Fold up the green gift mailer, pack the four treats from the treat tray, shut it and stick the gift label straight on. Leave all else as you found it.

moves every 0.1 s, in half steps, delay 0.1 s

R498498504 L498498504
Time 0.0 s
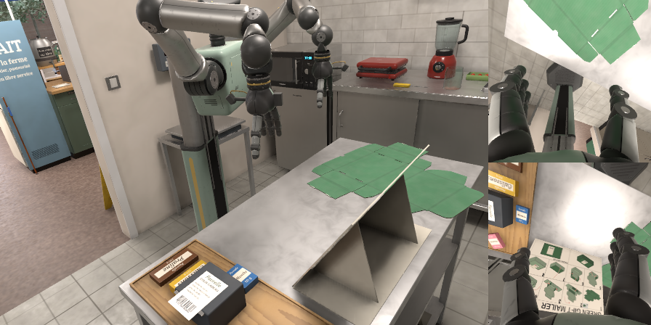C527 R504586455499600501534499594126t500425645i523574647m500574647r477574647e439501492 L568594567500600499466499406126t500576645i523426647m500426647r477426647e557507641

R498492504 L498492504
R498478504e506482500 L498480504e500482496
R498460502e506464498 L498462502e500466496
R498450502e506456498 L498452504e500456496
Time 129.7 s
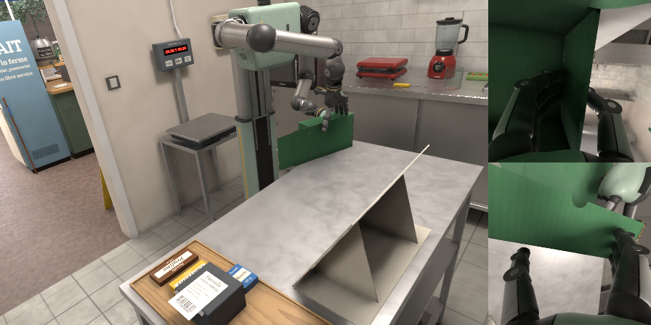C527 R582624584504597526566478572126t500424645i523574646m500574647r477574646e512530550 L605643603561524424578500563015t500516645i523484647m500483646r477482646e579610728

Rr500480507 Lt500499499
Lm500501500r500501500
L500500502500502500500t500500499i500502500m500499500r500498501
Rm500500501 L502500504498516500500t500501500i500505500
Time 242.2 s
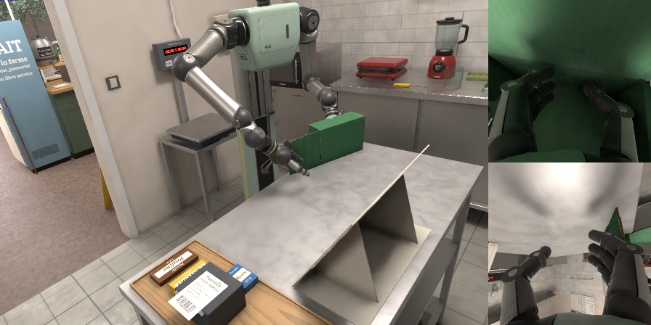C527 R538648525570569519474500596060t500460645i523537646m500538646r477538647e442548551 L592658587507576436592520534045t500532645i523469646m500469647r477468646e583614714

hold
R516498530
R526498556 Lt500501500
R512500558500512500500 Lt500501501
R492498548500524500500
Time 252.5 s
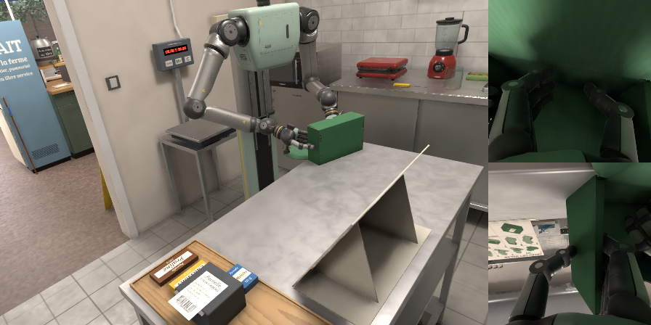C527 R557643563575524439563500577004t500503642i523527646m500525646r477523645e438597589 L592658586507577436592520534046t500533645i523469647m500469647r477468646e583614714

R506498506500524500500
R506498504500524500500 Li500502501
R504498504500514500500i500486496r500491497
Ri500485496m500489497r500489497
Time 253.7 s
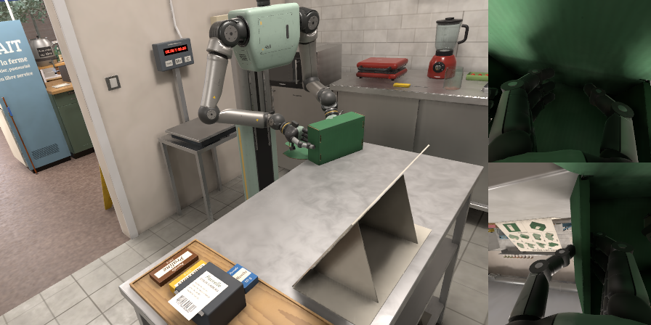C527 R557643564551524418585500553005t500501644i523524646m500524645r477523645e451611609 L592658587507576436592520534045t500532645i523469646m500469647r477468646e583614714

R502500500500518500500t500508496i500495499m500498500r500496499
Ri500496499 Li500504501
R500500498t500508496
Ri500497500m500498500
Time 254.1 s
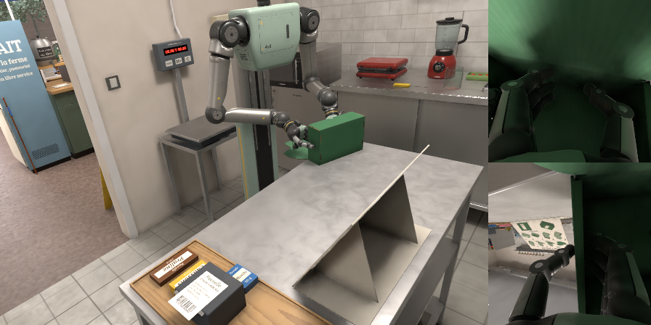C527 R557643564545524414589500546006t500501644i523524646m500524646r477524645e455613615 L592658586507576436592520534046t500532645i523469646m500469647r477468646e583614714

Rt500507496 Lt500503501
R500500498
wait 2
R500502496
R500502494
hold
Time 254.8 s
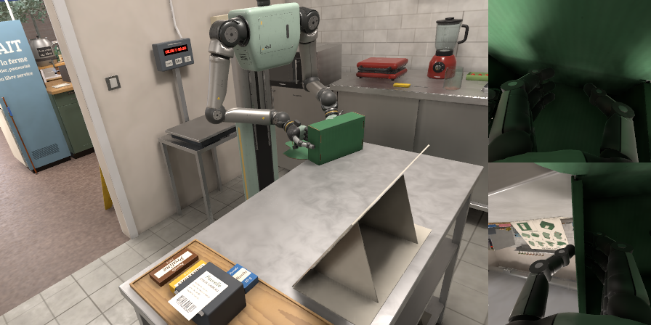C527 R557643564545524414589500546006t500501644i523524646m500525646r477524645e455613615 L592658586507576436592520534046t500533645i523469646m500469647r477468646e583614714

Li500504501
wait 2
Rt500508496i500495499m500497499r500494498 L504492518502502492500
Rt500509495m500496499r500493498 L506462538500504486500
R498502498i500494499 L507448566494510478500t500500501i500503500
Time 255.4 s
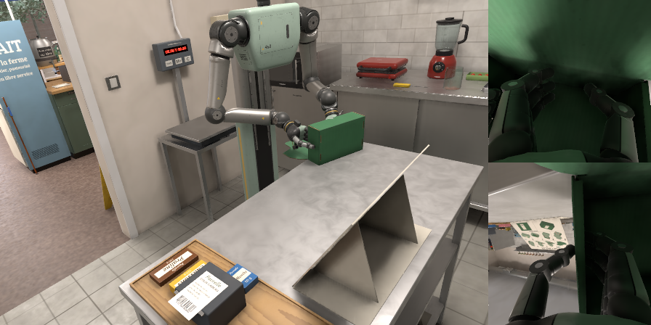C527 R557643563545524414589500546006t500501644i523524646m500524646r477524645e455613614 L592656589509577436593517533047t500534645i523471647m500469647r477468646e586613718

Rr500493498 L507458594492514472500t500498500i500499499
L523466598494516476500i500497499
L543470584500516482500
L561470563506516492500
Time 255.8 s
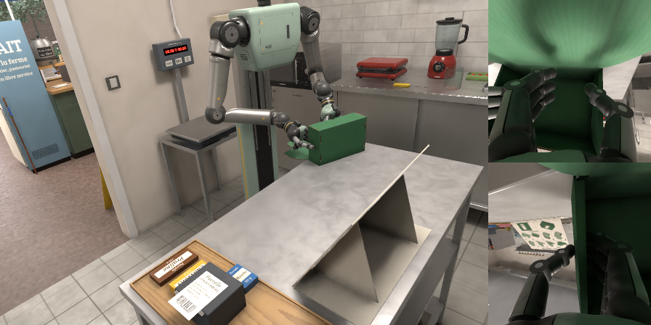C527 R557643563545524414589500546005t500501644i523524646m500524646r477524645e454613614 L595648605514572432597504525047t500534646i523471647m500469647r477468646e596604734

L574472549512516498500
L584472545516516502500
L590472547518516504500
L590466545520510506500
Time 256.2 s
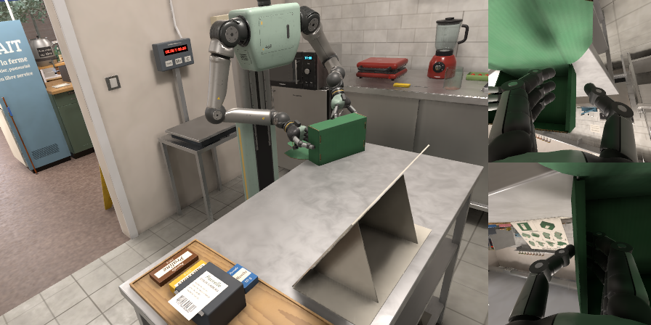C527 R557643563545524414589500546005t500501644i523524646m500524646r477524644e454613614 L613641618508577437599499511046t500533645i523469646m500469647r477468646e626582741

L582458537522502512500
L574448523522492516500
L570442513524484520500
R508500476e502502508 L566440507526480524500
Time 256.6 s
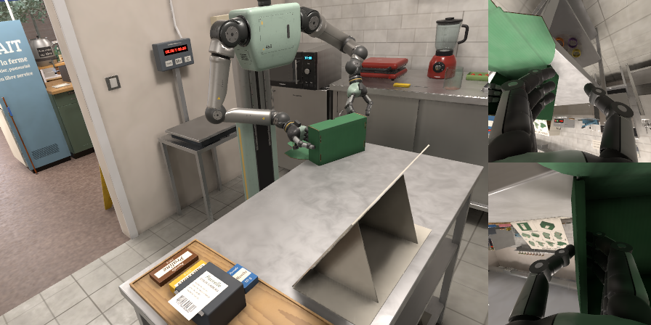C527 R557643563545524414589500546005t500501644i523524646m500524646r477524644e454613614 L630631625501586448599506512046t500533645i523469646m500469647r477469646e643566734

R521498440502500502500e512502496 L564436505526478524500e553454440
R529496418512500506500 L564436505526478524500e550444444
R533490414524500512500 L564436505526478524500e542448448
R525490430526500512500 L546444504520482518500e532452456
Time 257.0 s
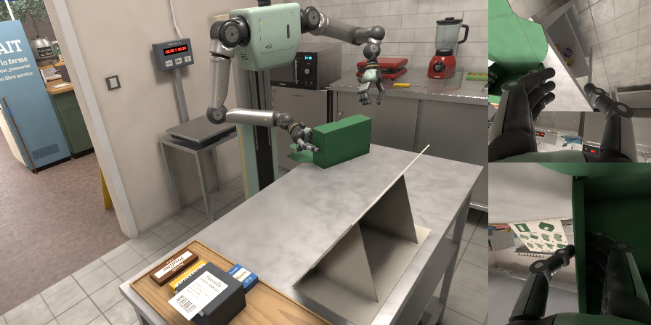C527 R562643550544530415589500546005t500501644i523524647m500524646r477523644e458613609 L644618627492593464593520530046t500533645i523469646m500469647r477469646e653555723

R516492452520500510500 L522456506514488510500e524448472
R508494466518500508500 L508460510512490506500e520442480
R508494470516500508500 L504462512512492506500e516444484
R508494470516500508500 L500462510510492506500e512448488
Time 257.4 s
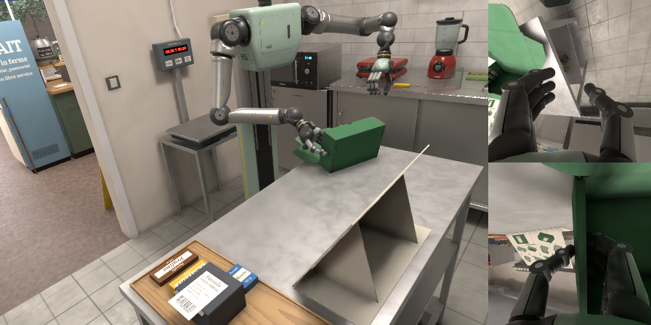C527 R566642540541546421589500546005t500501644i523524647m500524646r477523644e461612602 L649609628487596474588523541046t500533645i523469646m500469647r477469646e657543718

R506496476514500506500 L492464510508494502500e508452494
R502496482512500506500 L486464512508496500500e506452496
R502496486512500506500 L482464516508496500500e506454494
R502496486512500504500e508494494 L482462516508496500500e504454494
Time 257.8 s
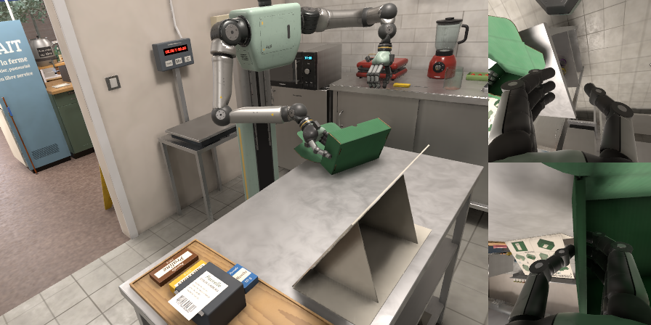C527 R568641536538555426589500546005t500501644i523524647m500524646r477523644e463611600 L648602630486597479586523546046t500533645i523469646m500469647r477469646e658535718

R502496486512500504500e510502494 L482464514508496502500e502454492
R500496490514500506500 L482462514508496502500e498450492
R498496492514500506500 L482460514508496500500e498452492
R496498496514500506500 L482460514508496500500e496450490
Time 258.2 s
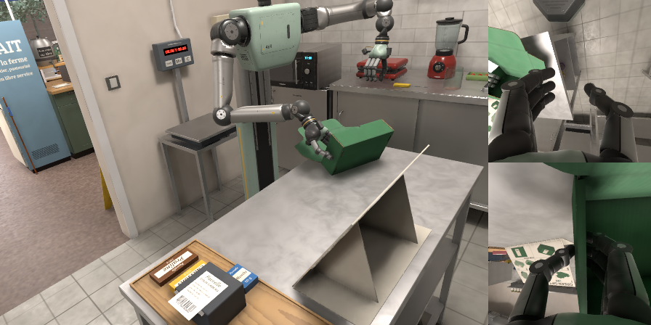C527 R568641533535564432589500546005t500501644i523524647m500524646r477523644e465611598 L644594634486598484584520550046t500533645i523469646m500469647r477469646e658522718

R496498498514500508500 L482462516510496500500e496448488
R496498496514500508500e514500502 L482462516508496500500e494452492
R498498494520500510500 L488472510506496500500e496468494
R498502498528502514500 L494488504e498484492
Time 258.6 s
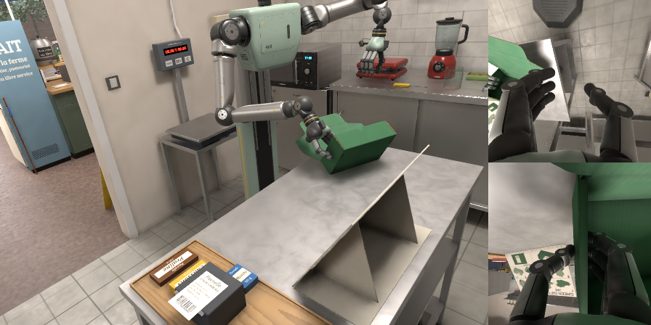C527 R568641532532572438589500546005t500501644i523525647m500524646r477523644e467611598 L641587637486598489583518554046t500533645i523469646m500469647r477469646e657515717

R500504502532508514500
R502506500530516514500
R500508500528520512500
R500506500528522510500
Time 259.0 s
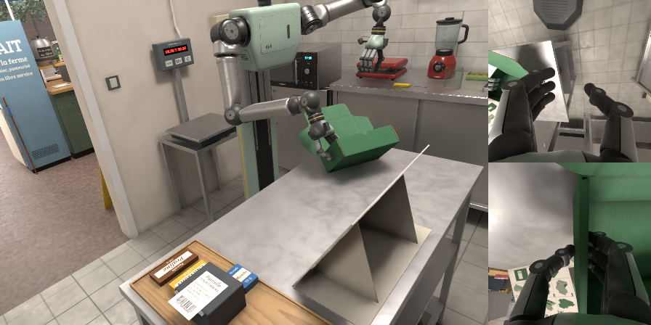C527 R568643531521586453592499540005t500501644i523525647m500524646r477523644e479612600 L641586638486599490582517555046t500533645i523469646m500469647r477469646e657513717

R498508500528524510500
R498510498528524508500
R500510498528524506500
R500512500530524506500
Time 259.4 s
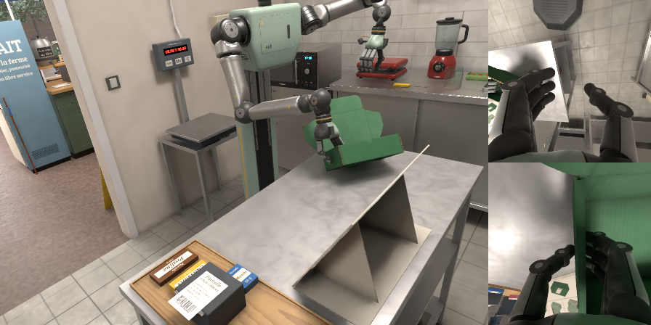C527 R568645531508595470597499524005t500501644i523524647m500524646r477523644e491610597 L641586638486599490582517555046t500533645i523469646m500469647r477469646e657513717

R498514500528524506500
R498514500528524504500
R494514502528524502500t500509496i500494498r500492498
R490516506528524500500
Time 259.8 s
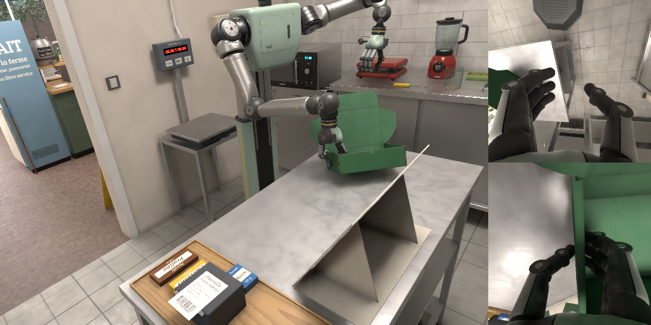C527 R568649531501600491600500506005t500501644i523524646m500524646r477524644e502606595 L641586638486599490582517555046t500533645i523469646m500469647r477469646e657513717

R480516512528524498500
R472516522528526498500
R460516532526526498500
R450516542524528496500
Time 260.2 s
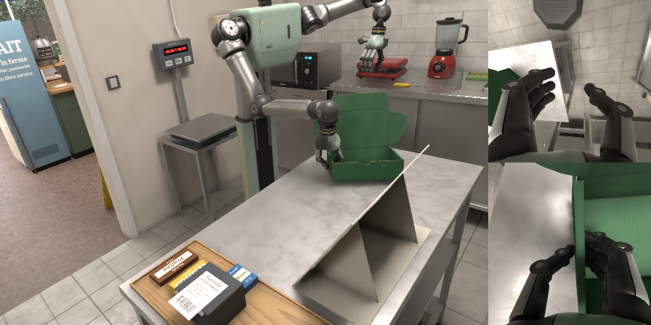C527 R564653535503599515599500485005t500501644i523524646m500524646r477523645e506605596 L641586637486599490582517555046t500533645i523469646m500469647r477469646e657513717

R444510548516534496500
R444502550506536498500
R448502546502536502500
R458502538500536502500
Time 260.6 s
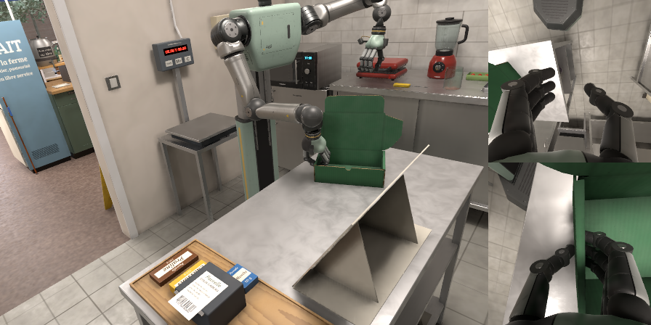C527 R553655546511597522592499461005t500501644i523524646m500524646r477523644e496612606 L641586638486599490582517555046t500533645i523469646m500469647r477469646e657513717

R468502528500538502500e462514524
R472500524500538502500e466510518
R474500520500536502500e470510518
R478502518500536500500e476508520
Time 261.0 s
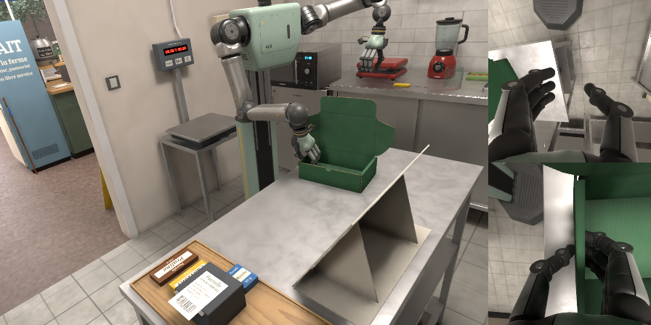C527 R546655552515597518577500437005t500501644i523524646m500524646r477523644e488614612 L641586638486599490582517555046t500533645i523469646m500469647r477469646e657513717

R486502512502526500500
hold
hold
hold
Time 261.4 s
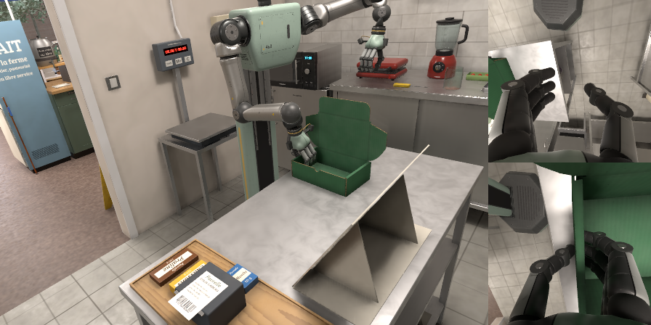C527 R544655554518597516567500426005t500501644i523524646m500524646r477523645e486615613 L641585638486599490582517555046t500533645i523469646m500469647r477469646e657513717

B500499500
B502493500
R496500500 B504483500
B507472500
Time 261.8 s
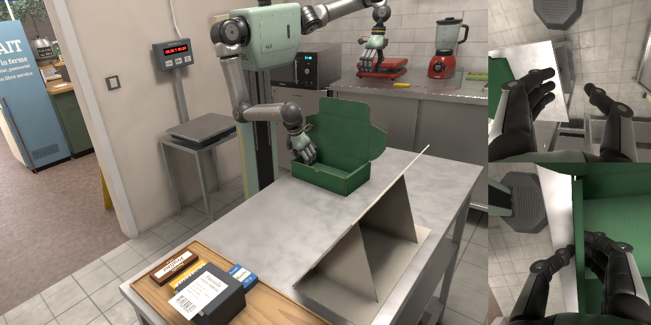C527 R544655553518597516567500426005t500501644i523524646m500524646r477523645e486615612 L641586637486598490582517555046t500533645i523469646m500469647r477469646e656513716

B509463500
B511455500
B512448500
B513442500
